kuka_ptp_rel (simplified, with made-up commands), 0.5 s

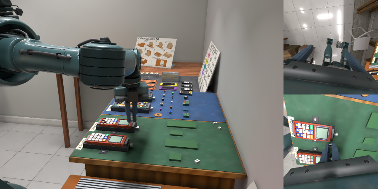R joints 77 98 -86 122 -94 81 -16, 309 -436 61, 1 0 -100, 65 -76 1, 9. L joints 122 49 -90 125 -59 97 -102, 313 162 269, 0 0 -100, 0 -100 0, 110. Torso joints 372. Base. Camera -349 -828 428, 83 44 -34, 47 -88 0

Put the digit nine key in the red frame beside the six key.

R: PTP_REL {A1 -2.14, A2 -7.15, A3 1.40, A4 12.67, A5 -3.53, A6 1.76, A7 38.50}
R: GRIP(7.8)
L: PTP_REL {A1 0.04, A2 -0.02, A3 0.01, A4 0.04, A5 0.03, A6 -0.01, A7 0.06}
